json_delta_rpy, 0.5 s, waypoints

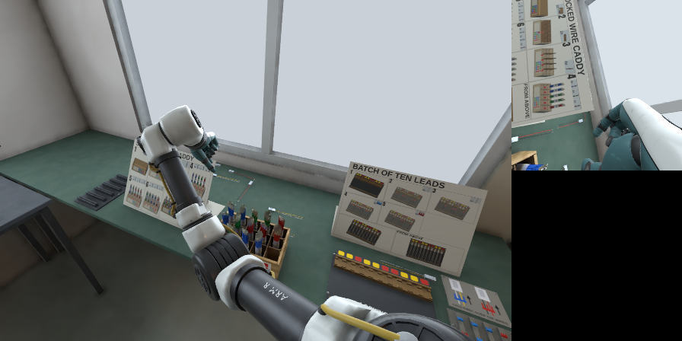R 617 -339 1102, -11 -38 -92, 92 -38 5, 19, tips 15 23 124, 15 71 125, 6 43 74, -10 41 66, -22 39 59. Base. Head -40 32. Camera 79 -60 1470, 63 -55 -55, -64 -76 2

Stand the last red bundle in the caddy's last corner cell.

{"arm": {"position": {"x": -0.9, "y": -0.7, "z": 0.5}, "thumb": {"thumb_x": 0.1, "thumb_y": -0.6, "thumb_z": 0.0}, "index": {"index_x": -0.1, "index_y": -0.1, "index_z": 0.0}, "middle": {"middle_x": -0.2, "middle_y": 0.2, "middle_z": -0.3}, "ring": {"ring_x": 0.0, "ring_y": 0.0, "ring_z": 0.1}, "little": {"little_x": 0.4, "little_y": -0.8, "little_z": -0.7}}, "base": {"forward": 106.1, "left": 63.9, "turn_left": -4.3}, "head": {"pan": 0.1, "tilt": 0.0}}
